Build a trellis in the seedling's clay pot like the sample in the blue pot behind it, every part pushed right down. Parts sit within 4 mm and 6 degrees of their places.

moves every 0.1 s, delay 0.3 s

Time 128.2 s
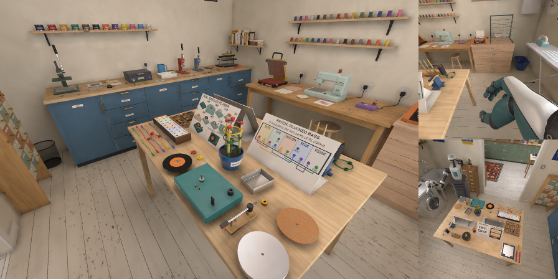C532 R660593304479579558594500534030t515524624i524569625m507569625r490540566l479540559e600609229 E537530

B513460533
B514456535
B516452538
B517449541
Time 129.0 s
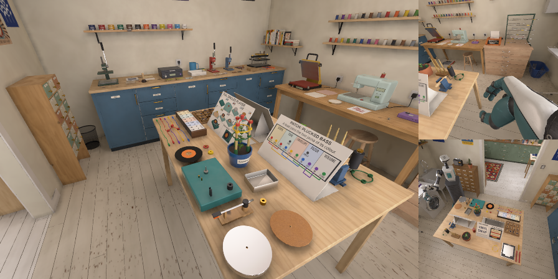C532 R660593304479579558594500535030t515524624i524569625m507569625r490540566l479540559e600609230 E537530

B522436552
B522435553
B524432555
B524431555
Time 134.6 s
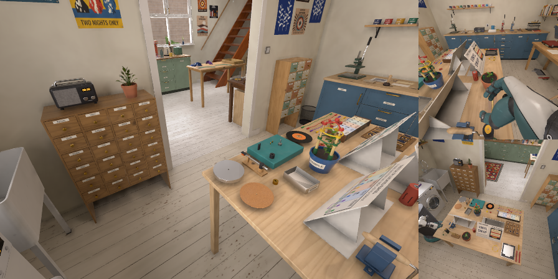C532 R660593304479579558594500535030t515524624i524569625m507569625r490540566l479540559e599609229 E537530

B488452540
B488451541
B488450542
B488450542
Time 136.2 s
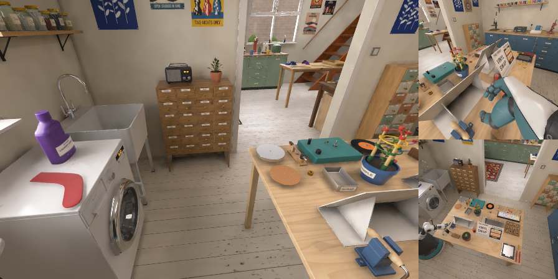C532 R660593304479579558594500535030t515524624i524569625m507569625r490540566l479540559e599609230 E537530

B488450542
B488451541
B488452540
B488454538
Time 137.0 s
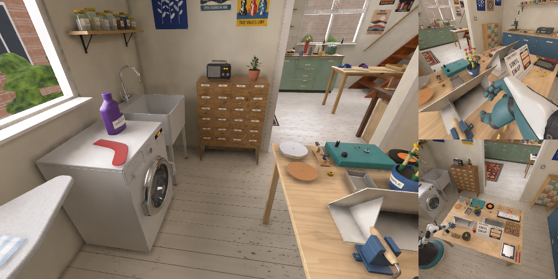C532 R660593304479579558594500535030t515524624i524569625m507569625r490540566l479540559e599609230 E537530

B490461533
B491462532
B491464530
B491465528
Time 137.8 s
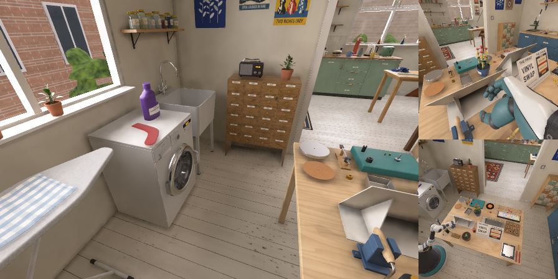C532 R660593304479579558594500535030t515524624i524569625m507569625r490540566l479540559e599609230 E537530

B494476520
B494478519
B495480517
B495483515
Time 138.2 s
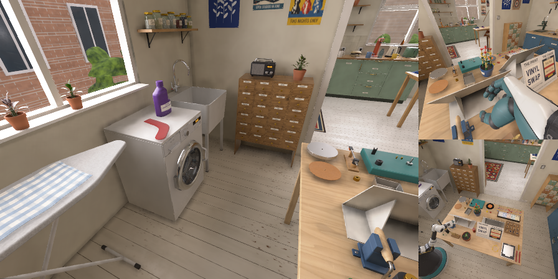C532 R660593304479579558594500535030t515524624i524569625m507569625r490540566l479540559e599609230 E537530

B496485512
B496487510
B497490508
B498493507
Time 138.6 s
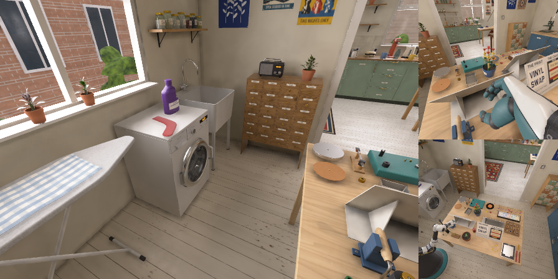C532 R659593304479579558594500535030t515524624i524569625m507569625r490540566l479540559e599609230 E537530

B499495505
B499497503
hold
hold
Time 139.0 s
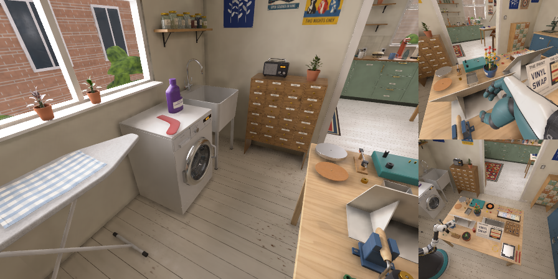C532 R659593304479579558594500535030t515524624i524569625m507569625r490540566l479540559e599609230 E537530

hold
hold
hold
E494502
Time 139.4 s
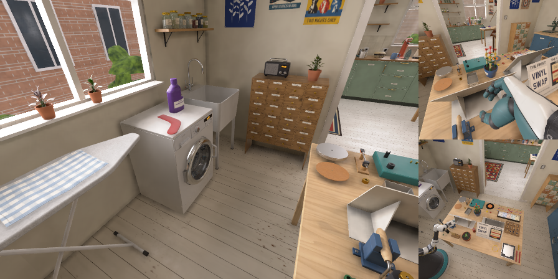C532 R660593304479579558594500535030t515524624i524569625m507569625r490540566l479540559e599609230 E537530

E475507
E444514
E410523
E380531
E361537
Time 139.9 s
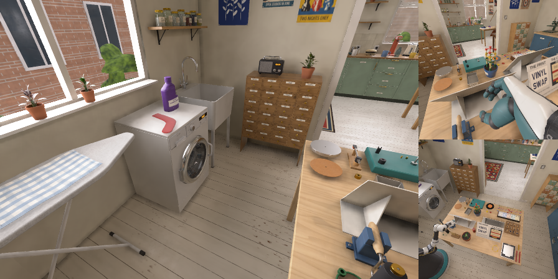C533 R652592317474579556591500543030t515524624i524569625m507569625r490540566l479540559e598609238 E532531

E353539
E358537
E376532
E405525
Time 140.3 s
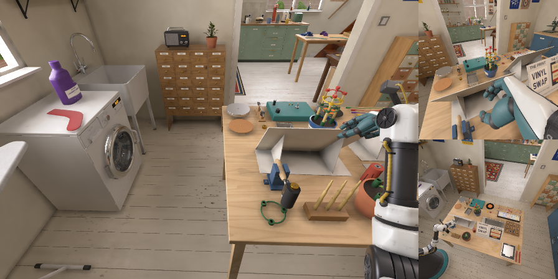C542 R583589384449579534556500583030t515524624i524569625m507569625r490540566l479540559e578605288 E501539

E441515
hold
hold
hold
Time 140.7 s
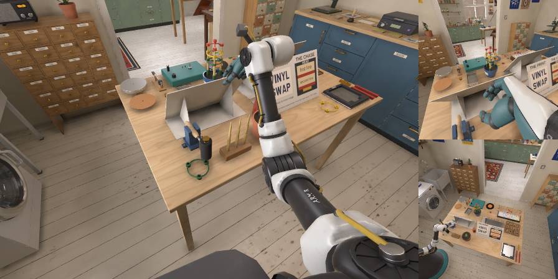C548 R506586405439579508513500599030t515524624i524569625m507569625r490540566l479540559e543602317 E475546

hold
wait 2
R504502497502496496500
R509507495503492493500
R514511494504489490500
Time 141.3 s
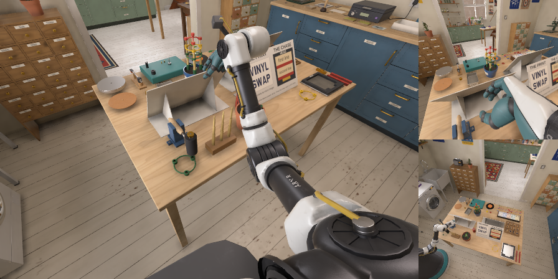C549 R499586405439579506509500600030t515524624i524569625m507569625r490540566l479540559e539602319 E473547

R515512493504488488500
R515512493504487488500
R515513492504487488500
R515513492505487488500
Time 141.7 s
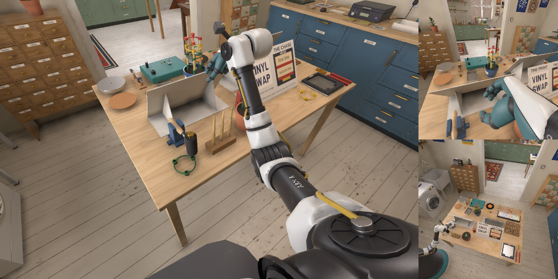C549 R503590404447585503498495600030t515524624i524569625m507569625r490540566l479540559e545603318 E473547

R515512492505487487500
R515512493504487487500
R515512493504487488500
R515514492505487488500
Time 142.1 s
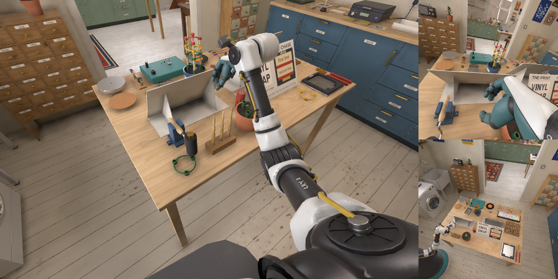C549 R510596401462592500479491597030t515524624i524569625m507569625r490540566l479540559e550604316 E473547

R515514492505487488500
R515513492505487488500
R515513493504487488500
R513511493504489489500
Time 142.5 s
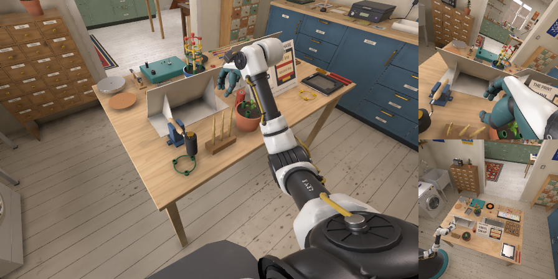C549 R517603399478598501460490591030t515524624i524569625m507569625r490540566l479540559e556605314 E473547

R510509494503491491500
R505504496502495495500
R502501497
hold
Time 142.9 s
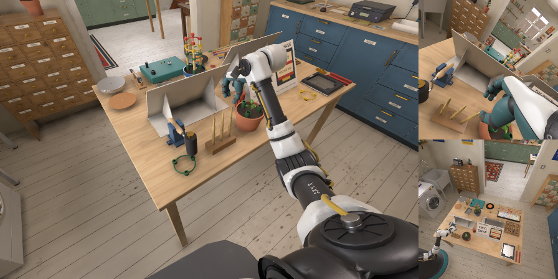C549 R523608397494600504444493583030t515524624i524569625m507569625r490540566l479540559e560606312 E473547

hold
hold
hold
hold
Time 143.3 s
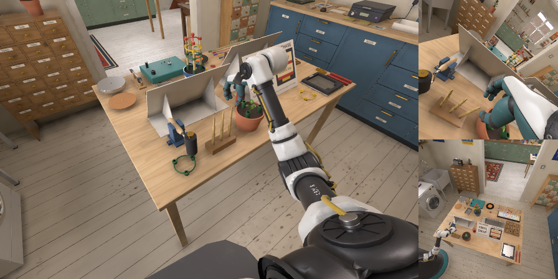C549 R524609396496600505441494581030t515524624i524569625m507569625r490540566l479540559e560606312 E473547

hold
R500506499t500503500i500499500m500499500
R500516499t501514497i499493499m500493498r500500498l500500499
R500529499t500504500i500498500m500498500r500500499l500499500
R500537499t501515496i499492498m499492498r500500498l500500499
R500539499t500501500i500499500m500499500r500500501l500500501
R499537498t501510497i499494498m500494498r500500498l500500498
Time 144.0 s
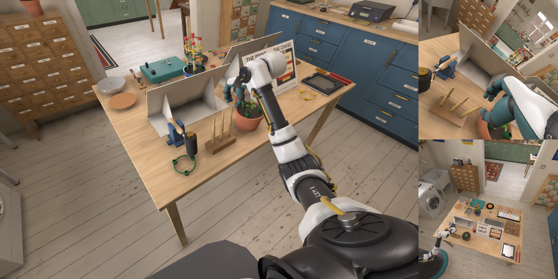C549 R524616397496600505442494581017t516533623i523565625m507565624r490540565l479539559e561609309 E473547

R499527498t499490503i501504502m500504502r500500501l500500501
R500519498m500504502
R499508499
R499502499i500501500
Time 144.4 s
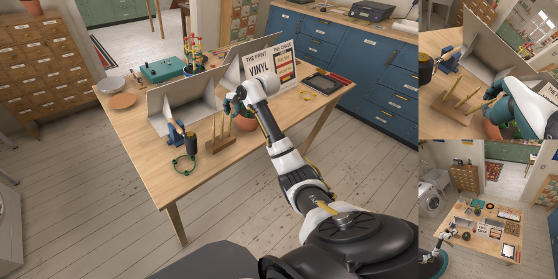C549 R524631396496600505441494581009t516538622i523561624m506562624r490540564l478539558e561614304 E473547

hold
hold
hold
hold
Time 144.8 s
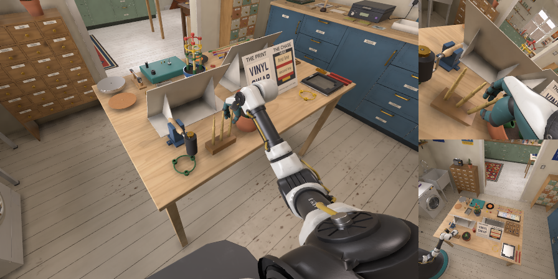C549 R524633397496600505441494581023t515528624i524565626m506566625r490540566l478539559e561614303 E473547

Rt500502500i500498500m500499500
Rt500506500i500494500m500495500
hold
Rt500505500i500494500m500495500
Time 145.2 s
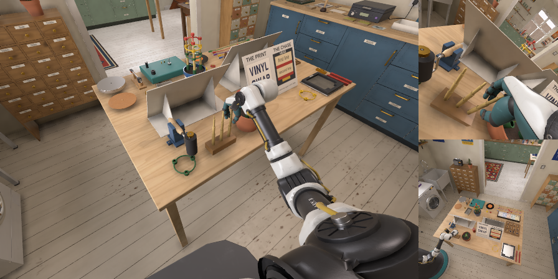C549 R524633397496600505441494581022t515528625i524565626m506566625r490540566l478539559e561614303 E473547

Rt500505500i500494500m500495500
Rt500505500i500494500m500495500
Rt500505500i500493500m500494500
Rt500500499i500499499m500494499
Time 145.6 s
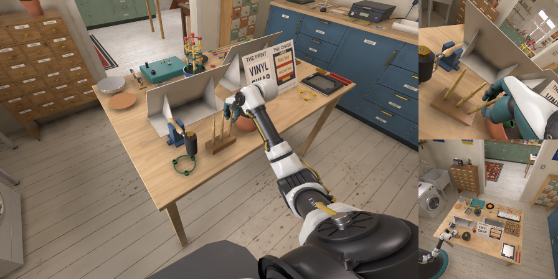C549 R524633397496600505441494581008t515535625i524557626m506559626r490540566l478539559e561614303 E473547

Rt501503499i499496498m500499499
Rt501508498i499495498m500499499r500500499l501500499
Rt501510497r500500497l501500497
Rt501507498
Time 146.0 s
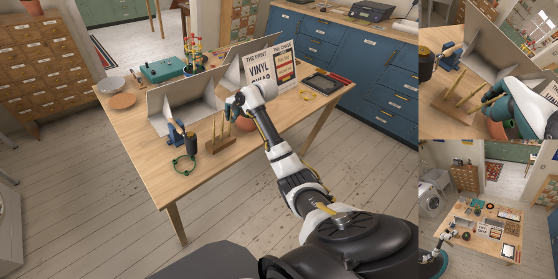C549 R524633397496600505441494581004t514535625i524555626m506554625r490540566l478539559e561614304 E473547

Rr500500497l500500497
Ri498495498m500497498r500500497
Rl500501498
Rt502507498r500501498
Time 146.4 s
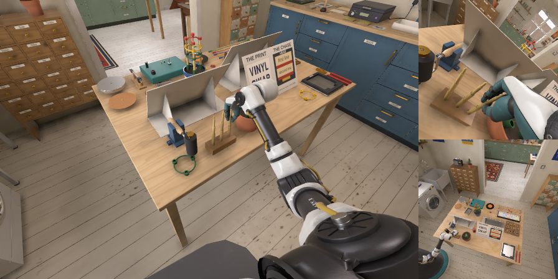C549 R524633397496600505441494581002t514538624i525554626m506555625r490540563l479539556e561614303 E473547

R500497498m500498499
R500490498r500501499l500500499
R499482499
R499474499
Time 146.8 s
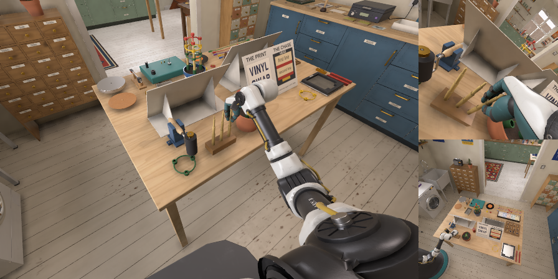C549 R524633397496600505441494581002t514537624i524554626m506555625r490541560l478540554e561614303 E473547

R500470499
R504463502r500501499
R508457506500501500500
R516454512500502500500t502508498
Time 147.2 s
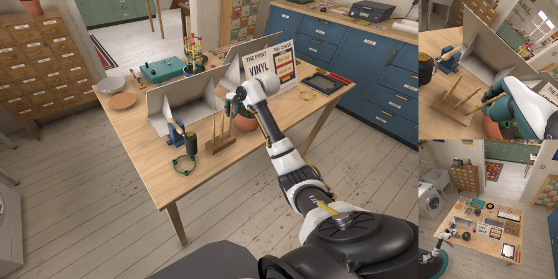C549 R524625396496600505441494581002t514538624i524554626m507555625r490541559l478540554e561612306 E473547

R523455518499503500500i498494498
R526457521499504500500
R527457521500504500500r500500499l500501499
R527457521501504499500
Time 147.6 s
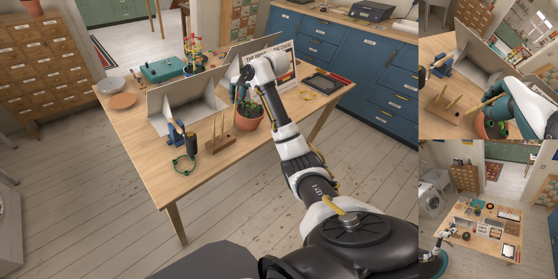C549 R530608401497600504443494582002t514538624i524554626m507555625r490542559l478540553e562603314 E473547

R527461521501504499500
R522480517500504500500
R517500512500503500500
R510515507
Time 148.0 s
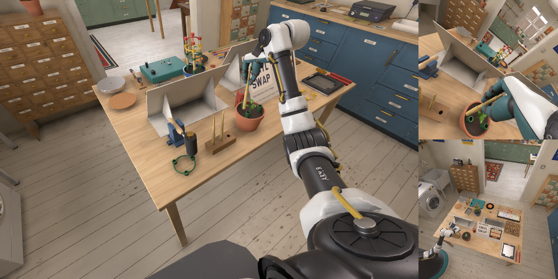C549 R542592411497600505448495585002t514538625i524554626m507555625r490542558l478541553e560589323 E473547

R504522502
R500521498
R499515498
R499507498
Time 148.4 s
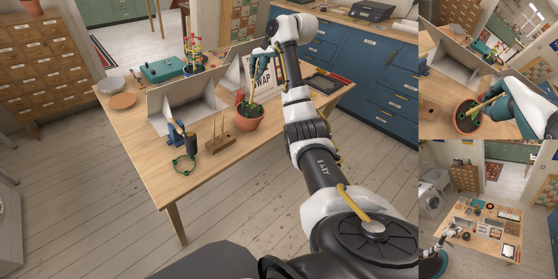C549 R546597415497600504450495587002t514538625i524554626m507555625r490542558l478541553e561588323 E473547

hold
hold
hold
hold
